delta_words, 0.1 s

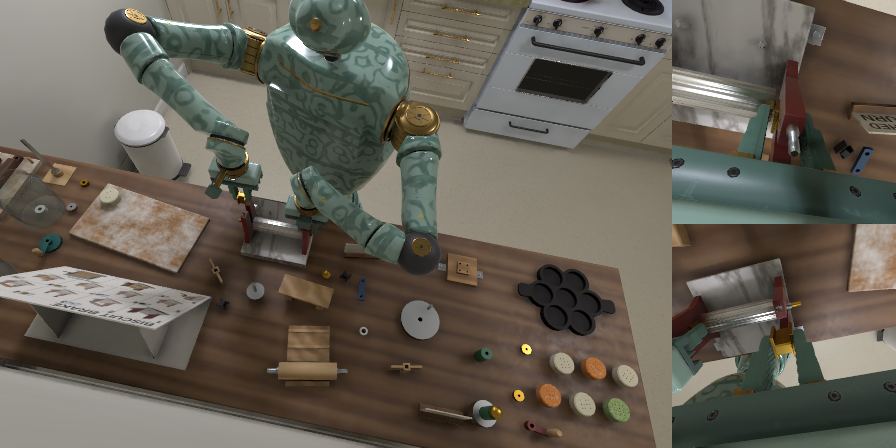R -179 805 520, 0 100 1, -99 0 17, 21. L -10 914 492, -1 100 1, 98 1 -18, 30. Base. Camera 1014, 7 87 48, 100 -8 0

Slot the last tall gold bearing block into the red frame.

R right 0 close 21 L up 1 near 1 open 6 B500500500
